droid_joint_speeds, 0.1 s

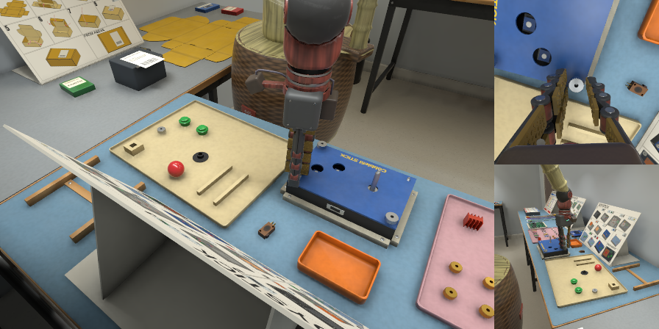R joints -43 11 37 96 0 36 -78, 411 351 64, 0 -1 -100, 86 51 0, 25. Torso joints 247. Camera 764 599 457, -51 -55 -66, -72 69 -1

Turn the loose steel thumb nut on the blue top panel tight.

[-0.01, 0.00, 0.00, 0.00, -0.01, -0.01, -2.20, 0.81, 0.000]
